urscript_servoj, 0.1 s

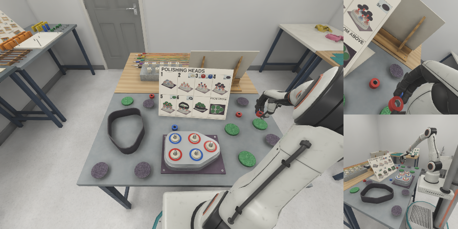R joints 46 19 105 35 39 -85, 556 -363 106, 2 -1 -100, 100 -9 2, 26, tips 21 42 177, 34 92 178, 9 88 177, -14 60 80, -31 59 73. Torso joints 528. Base. Camera 20 153 713, 66 -2 -75, -3 -100 0
servoj([0.8012, 0.3235, 1.8371, 0.6158, 0.6846, -1.4775])
rq_move(205)
set_thumb([0.021, 0.042, 0.177])
set_index([0.034, 0.092, 0.178])
set_middle([0.009, 0.088, 0.177])
set_ring([-0.014, 0.060, 0.080])
set_little([-0.031, 0.059, 0.073])
set_torso([0.528])
set_base([0.000, 0.000, 0.0000])

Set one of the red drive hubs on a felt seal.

servoj([0.8371, 0.1990, 1.9657, 0.5928, 0.7380, -1.5335])
rq_move(233)
set_thumb([0.022, 0.058, 0.173])
set_index([0.033, 0.085, 0.176])
set_middle([0.009, 0.082, 0.175])
set_ring([-0.014, 0.060, 0.079])
set_little([-0.030, 0.059, 0.073])
